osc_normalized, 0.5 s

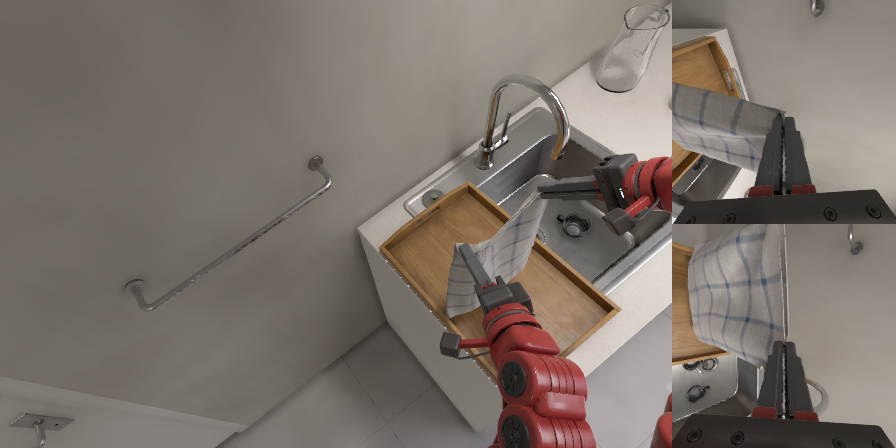R 530 -429 1301, 71 19 -68, 70 -5 72, 2. L 530 -254 1294, 85 -36 -38, 41 1 91, 3. Camera 339 -16 1924, 51 -14 -85, -56 -81 -20

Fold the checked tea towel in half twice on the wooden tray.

[-0.152, -0.023, -0.141, 0.027, 0.098, -0.050, 1.00, -0.162, -0.020, -0.138, -0.040, 0.073, -0.033, 1.00]
